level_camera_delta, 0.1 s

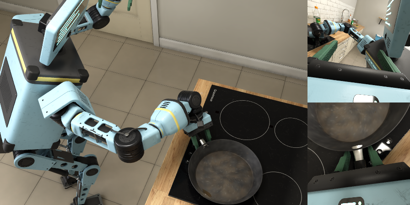R 125 1409 895, 26 85 -45, -88 1 -48, 48. L -222 1072 1376, -7 7 -99, -99 -12 6, 110. Camera 1438, -4 78 62, 100 5 0

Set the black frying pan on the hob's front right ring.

R500500500501500499512 L500500500
